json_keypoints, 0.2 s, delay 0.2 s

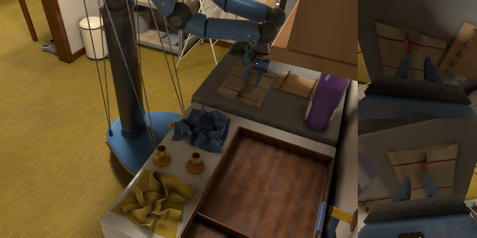R 572 -83 910, -9 0 -100, -100 1 9, 37. L 571 52 910, -9 0 -100, 100 -1 -9, 37. Base. Camera 757 -1108 1610, -33 66 -67, 89 45 0
{"right": {"points": [582.7, -83.9, 1029.5, 600.4, -83.8, 907.5, 543.8, -83.2, 912.5]}, "left": {"points": [582.2, 51.4, 1029.9, 599.4, 51.5, 907.8, 542.9, 52.1, 913.0]}, "base": [0.0, 0.0, 0.000]}

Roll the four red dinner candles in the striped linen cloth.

{"right": {"points": [608.8, -88.1, 1015.0, 637.2, -88.5, 894.9, 580.3, -87.8, 895.0]}, "left": {"points": [612.1, 54.4, 1014.9, 639.9, 54.4, 894.8, 583.1, 55.0, 895.1]}, "base": [0.0, 0.1, 0.000]}
